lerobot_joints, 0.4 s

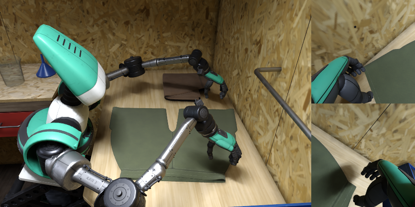R joints 106 42 -66 93 -121 90 -130, 659 -177 107, -1 0 -100, 99 -11 -1, 55, tips 15 12 124, 21 82 126, 4 82 125, -12 82 122, -27 84 109. L joints 113 41 -75 71 72 -73 25, 729 234 107, 0 0 -100, -100 10 0, 55, tips 15 -12 124, 21 -82 125, 4 -82 125, -12 -83 122, -28 -84 109. Torso joints 105. Base. Camera 412 -841 773, 2 84 -54, 100 -4 -2
{"right_j1.pos": 105.6, "right_j2.pos": 41.8, "right_j3.pos": -65.9, "right_j4.pos": 92.8, "right_j5.pos": -121.4, "right_j6.pos": 89.7, "right_j7.pos": -129.6, "right_grip.pos": 57, "right_thumb_x.pos": 14.9, "right_thumb_y.pos": 11.9, "right_thumb_z.pos": 124.5, "right_index_x.pos": 20.6, "right_index_y.pos": 82.1, "right_index_z.pos": 125.6, "right_middle_x.pos": 4.2, "right_middle_y.pos": 81.9, "right_middle_z.pos": 125.3, "right_ring_x.pos": -12.2, "right_ring_y.pos": 82.3, "right_ring_z.pos": 121.6, "right_little_x.pos": -27.4, "right_little_y.pos": 84.2, "right_little_z.pos": 109.3, "left_j1.pos": 112.7, "left_j2.pos": 40.7, "left_j3.pos": -75.1, "left_j4.pos": 71.0, "left_j5.pos": 71.6, "left_j6.pos": -73.4, "left_j7.pos": 24.5, "left_grip.pos": 57, "left_thumb_x.pos": 15.3, "left_thumb_y.pos": -11.9, "left_thumb_z.pos": 124.5, "left_index_x.pos": 20.8, "left_index_y.pos": -81.8, "left_index_z.pos": 125.4, "left_middle_x.pos": 4.3, "left_middle_y.pos": -81.9, "left_middle_z.pos": 125.3, "left_ring_x.pos": -12.3, "left_ring_y.pos": -82.8, "left_ring_z.pos": 121.5, "left_little_x.pos": -27.5, "left_little_y.pos": -83.9, "left_little_z.pos": 108.8, "t1.pos": 105.4, "forward.pos": 0.0, "left.pos": 0.0, "turn_left.pos": 0.0}

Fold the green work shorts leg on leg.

{"right_j1.pos": 102.1, "right_j2.pos": 42.8, "right_j3.pos": -67.6, "right_j4.pos": 94.3, "right_j5.pos": -123.7, "right_j6.pos": 86.2, "right_j7.pos": -127.9, "right_grip.pos": 58, "right_thumb_x.pos": 15.0, "right_thumb_y.pos": 11.6, "right_thumb_z.pos": 124.5, "right_index_x.pos": 20.6, "right_index_y.pos": 82.3, "right_index_z.pos": 125.8, "right_middle_x.pos": 4.2, "right_middle_y.pos": 82.6, "right_middle_z.pos": 125.3, "right_ring_x.pos": -12.3, "right_ring_y.pos": 82.1, "right_ring_z.pos": 121.6, "right_little_x.pos": -27.6, "right_little_y.pos": 84.7, "right_little_z.pos": 109.0, "left_j1.pos": 109.8, "left_j2.pos": 32.8, "left_j3.pos": -75.2, "left_j4.pos": 56.4, "left_j5.pos": 70.7, "left_j6.pos": -67.6, "left_j7.pos": 18.2, "left_grip.pos": 57, "left_thumb_x.pos": 15.4, "left_thumb_y.pos": -11.7, "left_thumb_z.pos": 124.5, "left_index_x.pos": 20.7, "left_index_y.pos": -81.3, "left_index_z.pos": 125.5, "left_middle_x.pos": 4.2, "left_middle_y.pos": -81.7, "left_middle_z.pos": 125.2, "left_ring_x.pos": -12.3, "left_ring_y.pos": -82.6, "left_ring_z.pos": 121.5, "left_little_x.pos": -27.4, "left_little_y.pos": -83.9, "left_little_z.pos": 108.8, "t1.pos": 105.3, "forward.pos": -0.1, "left.pos": 0.0, "turn_left.pos": 0.0}
